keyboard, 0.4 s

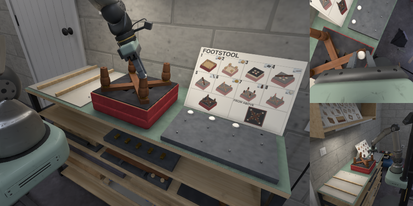R -41 235 620, 40 92 -1, -3 0 -100, 27. Base. Camera 457, 1 51 86, 100 -2 0

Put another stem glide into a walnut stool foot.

> r4 z21
